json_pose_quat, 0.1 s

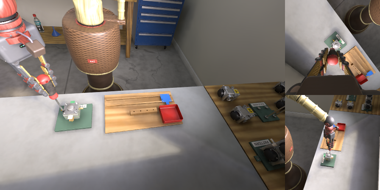R 635 -56 257, -2 1 -100, -82 57 2, 31. Camera 952 172 601, -61 17 -77, 12 98 13
{"arm": {"position": [0.635, -0.056, 0.257], "rotation": [0.009, 0.463, -0.886, -0.009], "gripper": 0.031}}

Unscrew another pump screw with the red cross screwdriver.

{"arm": {"position": [0.634, -0.056, 0.257], "rotation": [0.006, 0.222, -0.975, -0.011], "gripper": 0.022}}
